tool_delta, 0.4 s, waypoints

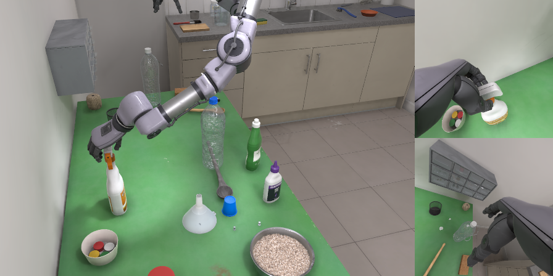R -182 381 1651, 0 100 0, -98 0 20, 96, tips 15 -12 123, 26 105 124, 5 106 125, -16 106 122, -40 102 103. L -320 636 908, -8 94 33, 97 0 25, 36, tips 15 -22 124, 23 -72 125, 5 -73 125, -13 -73 122, -34 -75 110. Base. Camera 891, 0 55 84, 100 0 0

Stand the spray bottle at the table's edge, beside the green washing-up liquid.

R500500500 L500500501500500500493t500497500i500505500m500505500r500505500l501503500 B500500500
